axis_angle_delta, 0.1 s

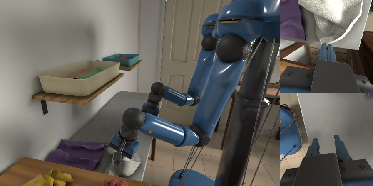R 418 107 87, 26 13 -96, 96 8 27, 41. L 463 413 99, 29 -10 -95, -94 18 -30, 2. Base. Camera 280 887 577, 20 -92 -35, -97 -22 2

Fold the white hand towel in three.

right position: 0.0 3.0 -0.4; rotation: -0.26 0.57 0.78 2.6
left position: 0.0 0.0 0.0; rotation: -0.65 -0.28 0.70 0.1; gripper: 0.0
base: 0.0 0.0 0.0
